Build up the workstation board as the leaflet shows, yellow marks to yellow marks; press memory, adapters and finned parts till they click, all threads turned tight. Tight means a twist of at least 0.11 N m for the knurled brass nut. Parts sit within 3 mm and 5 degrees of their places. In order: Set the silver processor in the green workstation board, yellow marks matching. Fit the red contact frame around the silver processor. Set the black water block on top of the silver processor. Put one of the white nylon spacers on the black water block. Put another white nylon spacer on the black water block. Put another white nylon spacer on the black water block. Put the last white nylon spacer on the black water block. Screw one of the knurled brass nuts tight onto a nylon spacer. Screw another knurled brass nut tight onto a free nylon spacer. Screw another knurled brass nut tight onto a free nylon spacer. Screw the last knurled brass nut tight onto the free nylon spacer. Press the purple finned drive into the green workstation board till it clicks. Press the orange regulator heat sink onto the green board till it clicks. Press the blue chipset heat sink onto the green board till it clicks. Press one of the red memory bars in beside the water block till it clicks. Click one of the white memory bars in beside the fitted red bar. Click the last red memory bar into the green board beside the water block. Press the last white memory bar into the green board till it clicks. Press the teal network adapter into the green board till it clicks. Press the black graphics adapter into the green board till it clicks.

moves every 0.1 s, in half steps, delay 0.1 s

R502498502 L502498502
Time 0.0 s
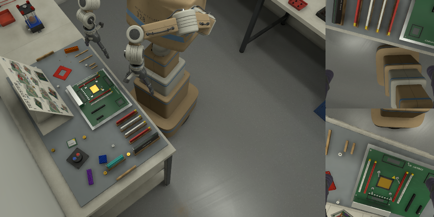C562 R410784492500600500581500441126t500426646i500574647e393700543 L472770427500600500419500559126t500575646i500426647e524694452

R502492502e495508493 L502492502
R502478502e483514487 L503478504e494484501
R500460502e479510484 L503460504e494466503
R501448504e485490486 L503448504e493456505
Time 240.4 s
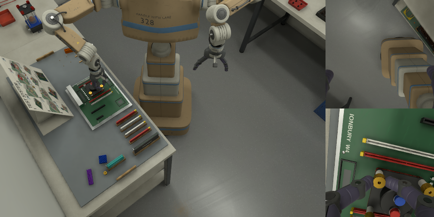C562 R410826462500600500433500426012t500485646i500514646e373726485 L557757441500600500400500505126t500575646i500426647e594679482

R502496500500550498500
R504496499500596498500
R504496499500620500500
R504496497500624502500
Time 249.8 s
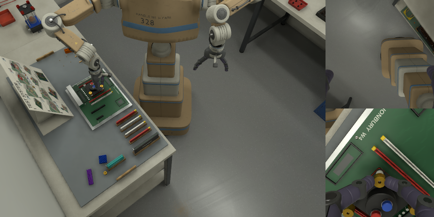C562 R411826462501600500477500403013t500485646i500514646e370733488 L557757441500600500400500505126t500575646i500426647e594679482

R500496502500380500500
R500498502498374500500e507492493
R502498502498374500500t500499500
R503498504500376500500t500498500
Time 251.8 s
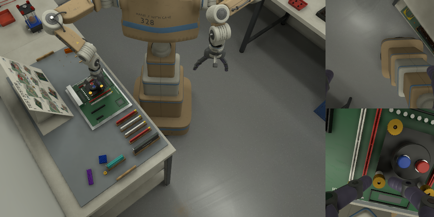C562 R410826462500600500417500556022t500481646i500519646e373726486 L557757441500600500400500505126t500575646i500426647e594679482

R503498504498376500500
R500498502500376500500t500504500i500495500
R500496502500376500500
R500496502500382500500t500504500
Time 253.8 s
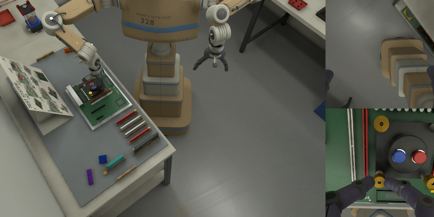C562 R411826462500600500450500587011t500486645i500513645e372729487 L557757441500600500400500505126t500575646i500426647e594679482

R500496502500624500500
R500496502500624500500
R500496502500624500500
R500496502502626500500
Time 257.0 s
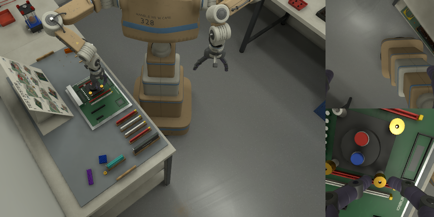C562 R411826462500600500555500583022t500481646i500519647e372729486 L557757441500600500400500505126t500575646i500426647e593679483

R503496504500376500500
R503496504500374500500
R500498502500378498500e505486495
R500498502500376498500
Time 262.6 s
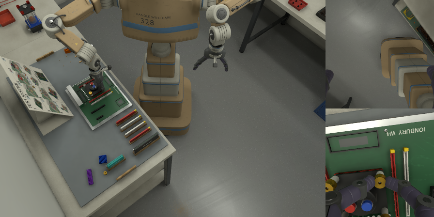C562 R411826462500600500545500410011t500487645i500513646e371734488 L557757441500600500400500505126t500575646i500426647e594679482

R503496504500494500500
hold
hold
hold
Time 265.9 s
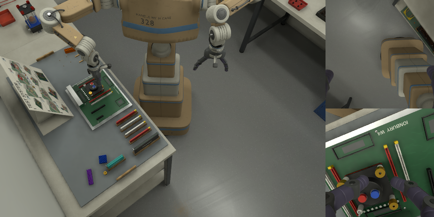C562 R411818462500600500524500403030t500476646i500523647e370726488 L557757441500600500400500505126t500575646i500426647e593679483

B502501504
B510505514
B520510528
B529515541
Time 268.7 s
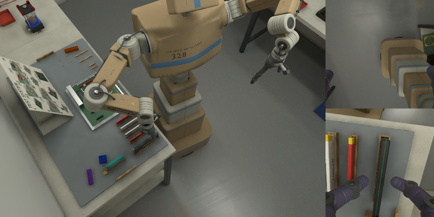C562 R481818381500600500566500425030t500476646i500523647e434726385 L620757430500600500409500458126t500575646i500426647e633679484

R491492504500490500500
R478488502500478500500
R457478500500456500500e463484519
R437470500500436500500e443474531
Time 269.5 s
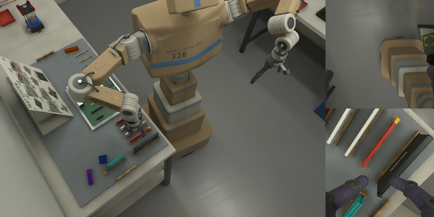C562 R464810380500600500597500478030t500476646i500523647e417723395 L620757431500600500409500458126t500575646i500426647e633679484

R426482473498400502500
R434488463498400502500
R437494457498402502500
R439498455498400502500
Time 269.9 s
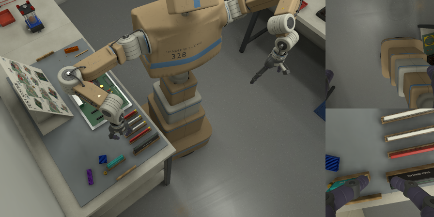C562 R448806375501600500588500547030t500476646i500523647e407725405 L620757431500600500409500458126t500575646i500426647e633679484

R442504452498402500500e500496502
R447510445498402500500e508490490
R453524434498400502500
R460540426496402503500
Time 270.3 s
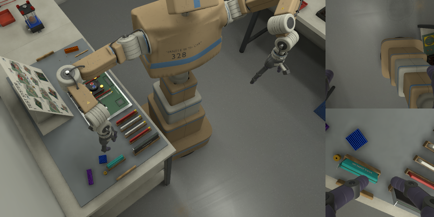C562 R435808364501600501536499593030t500476646i500523647e406725406 L620757431500600500409500458126t500575646i500426647e633679484

R466554419496404503500
R472560416496406501500e566520439
R479558429496422501500e565542447
R486552446496438501500e559546456
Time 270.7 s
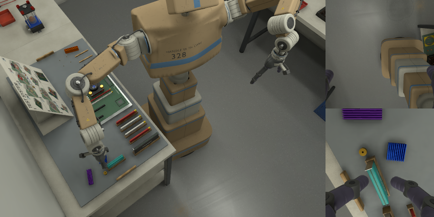C562 R428819348500600501469499595030t500476646i500523647e416726395 L620757430500600500409500458126t500575646i500426647e633679484

R492538467496460501500e543536472
R499522486498480500500e529526482
R500510498
hold
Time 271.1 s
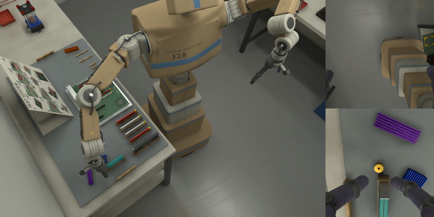C562 R425827340501600500441500581030t500476646i500523647e425733389 L620757430500600500409500458126t500575646i500426647e633679485

R502496502498500500500
hold
R501498504e511496496 Le504492491
R501504504
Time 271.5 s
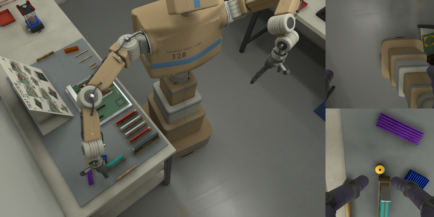C562 R425828339500600500440500580030t500476646i500523647e425734389 L620757430500600500409500458126t500575646i500426647e633679485

R503514504
R503530506
R502536502498500502500
R501538504
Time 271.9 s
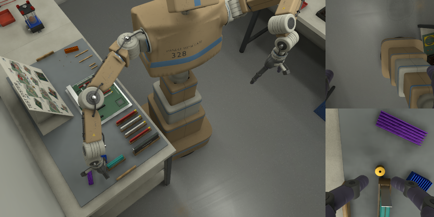C562 R425832339500600500440500580030t500476646i500523647e427735388 L620757430500600500409500458126t500575646i500426647e634678484

R503532504
R501524504
R501514504
R501504504
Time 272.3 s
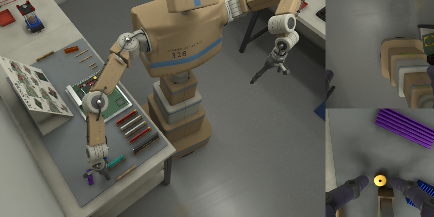C562 R425840339499600500440500580030t500476646i500523647e430740387 L620757430500600500409500458126t500575646i500426647e634678484

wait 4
R503498504
hold
hold
Rt500505500i500495500
hold
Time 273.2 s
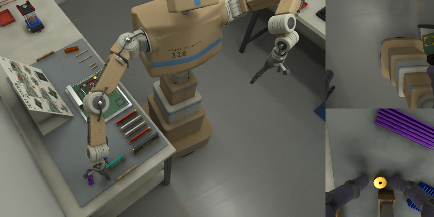C562 R425841339499600500440500580030t500476646i500523646e431741387 L620757430500600500409500458126t500575646i500426647e634678484

hold
Rt500505500i500495500
Rt500504500i500494500
hold
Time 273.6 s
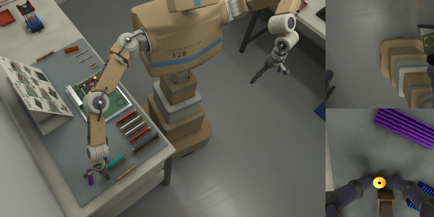C562 R425840340499600500440499580024t500482646i500522647e431741387 L620757431500600500409500458126t500575646i500426647e634678484

Ri500494499
Ri500497499
Rt500505498i500489496
Rt500510496i500483494
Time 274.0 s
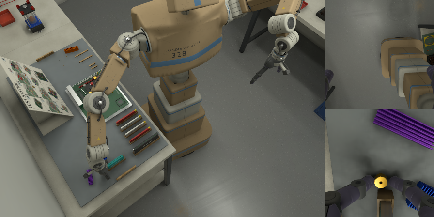C562 R425840340499600500440499580020t500485646i500521647e431741387 L620757431500600500409500458126t500575646i500426647e634678484

Rt500512495i500480492
hold
R501490504t500511496
R501484504t500512495i500484494
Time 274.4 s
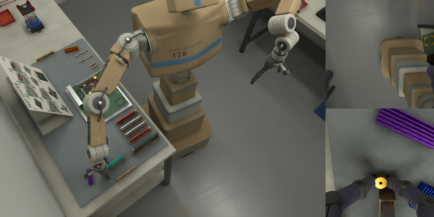C562 R426841339499600500440500580012t500487645i500515645e431741387 L620757430500600500409500458126t500575646i500426647e634678484

R499466506500496500500
R498446509500490500500
R494426513500478500500
R490416520500464500500
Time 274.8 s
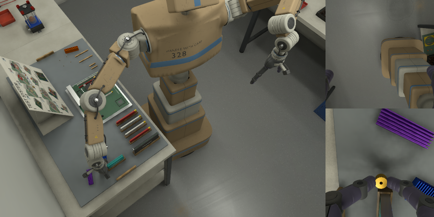C562 R425835340499600499438500578012t500488645i500516646e427736388 L620757430500600500409500458126t500575646i500426647e634678484

R482420526502446500500
R478438533502432500500
R476460535502426500500
R476480535502426500500
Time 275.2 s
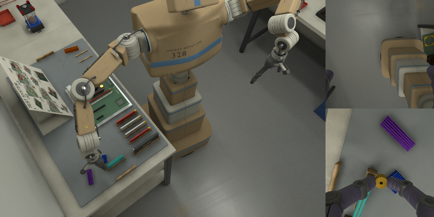C562 R422820344500600499414500551012t500488645i500516646e418727394 L620757431500600500409500458126t500575646i500426647e634678484

R481492530502436500500
R490496520500458500500
R494496511500476500500
R497496507
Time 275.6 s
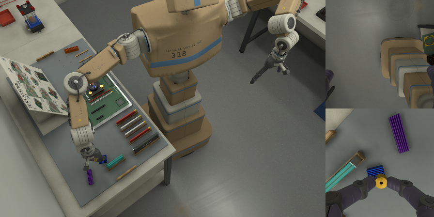C562 R418818350500600500400500509012t500488645i500516646e412725399 L620757430500600500409500458126t500575646i500426647e634678484

hold
hold
hold
B501501498
B502502492
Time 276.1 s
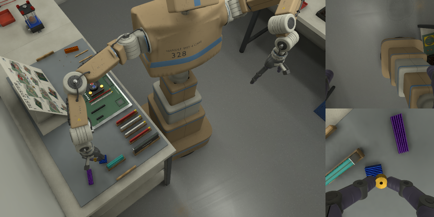C562 R417818350500600500400500505012t500488645i500516646e412725399 L620757430500600500409500458126t500575646i500426647e634678484

B505504482
B508507472
B510510463
B512512454
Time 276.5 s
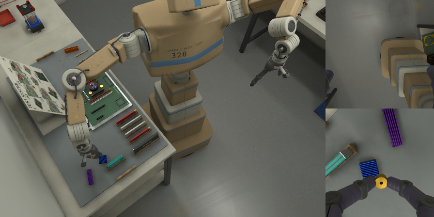C562 R413818354500600500400500510012t500488645i500516646e410725403 L619757425500600500408500462126t500575646i500426647e636678478

B515513445
B517515439
R500498502 B520517431
B521518426
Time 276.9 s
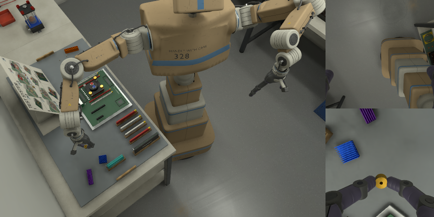C562 R401817369500600500403500525012t500488645i500516646e406725418 L616757408500600500403500476126t500575646i500426647e641678457

B522518422
B523520418
B523520418
B524520414
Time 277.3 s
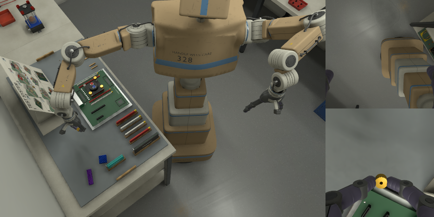C562 R389818394500600500411500545012t500488645i500516646e405725440 L607757384500600500400500499126t500575646i500426647e642678427

B524520416
B523520418
B522519422
B522518424
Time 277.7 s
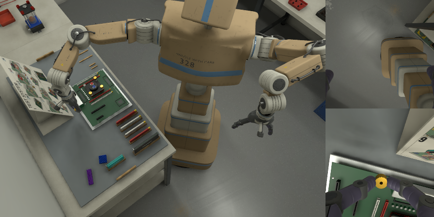C562 R382818423500600500425500566012t500488645i500516646e409725465 L591757360500600500403500523126t500575646i500426647e635678394

B520517430
B518515437
B516514443
B513512451
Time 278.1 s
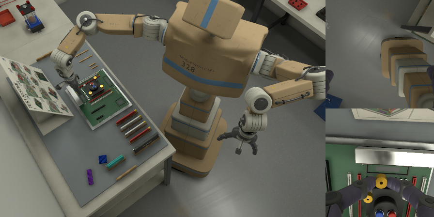C562 R382818449500600500440500580012t500488645i500516646e416725484 L573757344500600500410500543126t500575646i500426647e623678367

B511510460
B508508469
B506505478
B503503489
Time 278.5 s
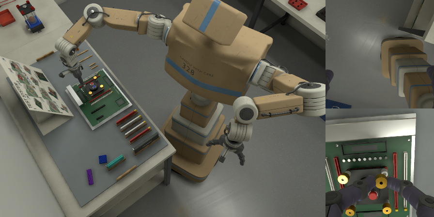C562 R384818464500600500450500587012t500488645i500516646e423725495 L561757336500600500416500554126t500575646i500426647e614678353

hold
R504496501
hold
hold
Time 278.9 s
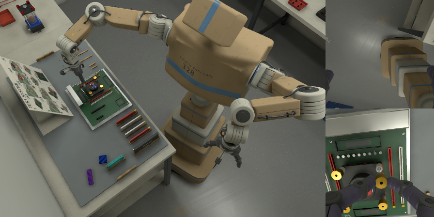C562 R385818467500600500452500588012t500488645i500516646e424725497 L559757335500600500417500555126t500575646i500426647e612678351

hold
R502502500
R502508500
R502512498
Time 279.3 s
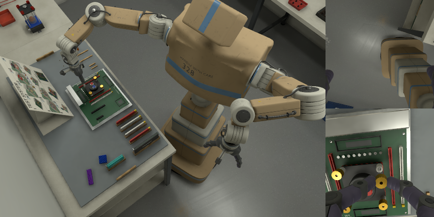C562 R385818467500600500452500588012t500488645i500516646e424725496 L559757335500600500417500555126t500575646i500426647e612678351

R502516498
R502514500500498502500
R502508500
hold
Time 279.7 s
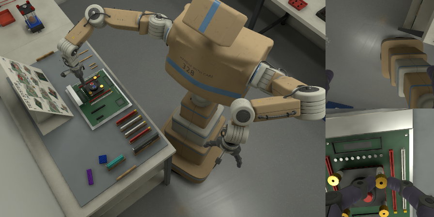C562 R385822466500600500452500588012t500488645i500516646e424727495 L559757335500600500417500555126t500575646i500426647e612678351

hold
hold
R504498499
R506500497
R506502497500502500500
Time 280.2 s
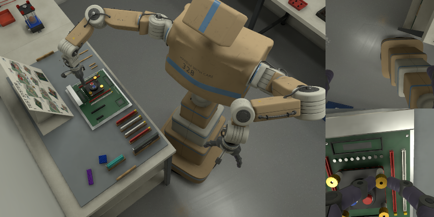C562 R385823466500600500451500587012t500488645i500516646e424727495 L559757335500600500417500555126t500575646i500426647e612678351

R504504499
R502508502
R502508502
R504506501
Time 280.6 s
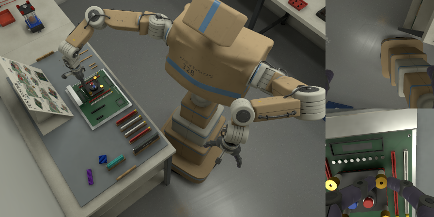C562 R385825466500600500452500588012t500488645i500516646e423728494 L559757335500600500417500555126t500575646i500426647e612678351

R504506501
R502506502
R502496502
hold
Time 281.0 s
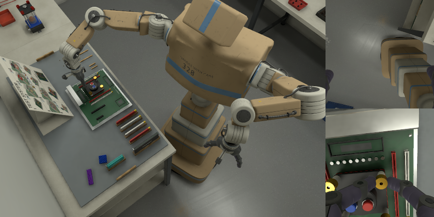C562 R385826466500600500452500588011t500488645i500516646e423728493 L559757335500600500417500555126t500575646i500426647e612678351

hold
hold
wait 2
R502496500498548500500
R502496500498596500500t500516492i500474487
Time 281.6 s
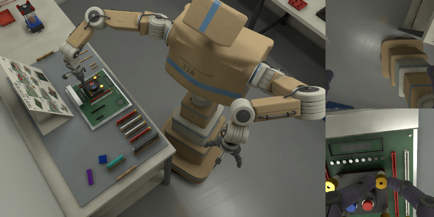C562 R385826466500600500452500588012t500488645i500516646e423728493 L559757335500600500417500555126t500575646i500426647e612678351

R500496502500614500500t500520490i500469484
R500496502500616500500t500521489i500469483
R502496502500618500500
R502496502500618500500
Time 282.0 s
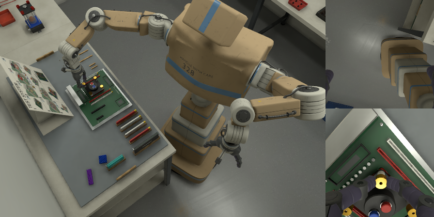C562 R384826466500600500525500597011t500488645i500515645e424730494 L559757335500600500417500555126t500575646i500426647e612678351

R502496502500618500500
R502496502500618500500
R502496502500618500500
R502496502500618500500
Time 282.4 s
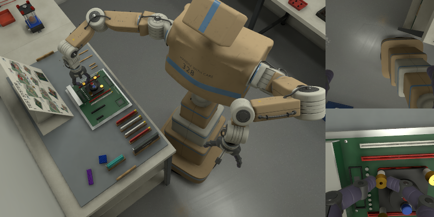C562 R384826466500600500590500543011t500488645i500515645e424732495 L559757335500600500417500555126t500575646i500426647e612678351

R505496503500618500500
R505496503498618500500
R505496503498618498500
R504496501500618498500e499504492
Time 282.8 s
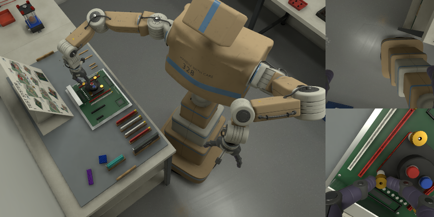C562 R384826466499600500592500460011t500488645i500515645e424734496 L559757335500600500417500555126t500575646i500426647e612678351

R504496501500620500500
R506496501500620500500
R506496501500618500500
R506496499500618498500
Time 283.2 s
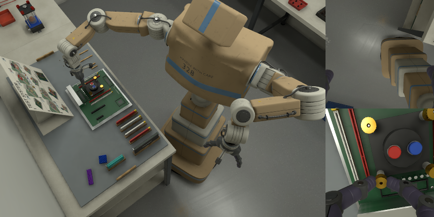C562 R384826467499600500530500404011t500488645i500515645e424735497 L559757335500600500417500555126t500575646i500426647e612678351

R506496499500618498500
R506496499500618500500
R506496499500618500500e502500498
R504496499500618500500
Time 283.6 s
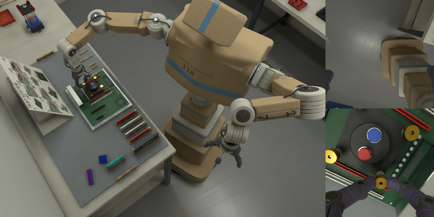C562 R385826466500600500447500416011t500488645i500515645e424737497 L559757335500600500417500555126t500575646i500426647e612678351

R504496497500616500500
R504496497500620500500
R504496497498620500500
R504496497498612500500t500516493i500476489
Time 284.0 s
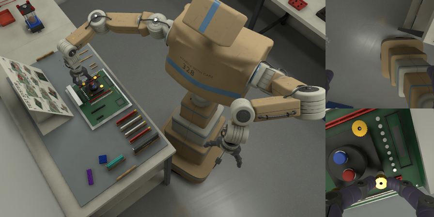C562 R385826466500600500401500485011t500488645i500515645e424737496 L559757335500600500417500555126t500575646i500426647e612678351

R502496500500574500500t500506498i500491497
R504496499500524500500t500499500i500501500
R504496499500458502500t500497500i500503500
R502496502500406502500
